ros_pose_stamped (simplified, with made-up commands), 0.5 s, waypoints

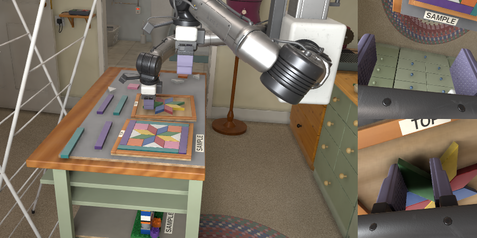R 543 18 897, 1 -26 -97, 2 -97 26, 32. L 419 368 1156, 0 0 -100, 0 -100 0, 94. Base. Camera 431 1311 1419, 0 -91 -41, -100 -2 5
right_pose: {position: {x: 0.5427, y: 0.0181, z: 0.8966}, orientation: {x: 0.992, y: 0.012, z: 0.003, w: 0.129}}
right_gripper: {position: 0.0318}
left_pose: {position: {x: 0.4194, y: 0.3684, z: 1.1560}, orientation: {x: -1.000, y: 0.000, z: 0.000, w: 0.000}}
left_gripper: {position: 0.0940}
base: {forward: 0.0000, left: 0.0000, turn_left: 0.000}

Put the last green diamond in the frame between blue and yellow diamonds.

right_pose: {position: {x: 0.5404, y: 0.0173, z: 0.8954}, orientation: {x: 0.992, y: 0.013, z: 0.003, w: 0.128}}
right_gripper: {position: 0.0468}
left_pose: {position: {x: 0.4194, y: 0.3686, z: 1.1558}, orientation: {x: -1.000, y: 0.000, z: 0.000, w: 0.001}}
base: {forward: 0.0001, left: 0.0007, turn_left: 0.000}
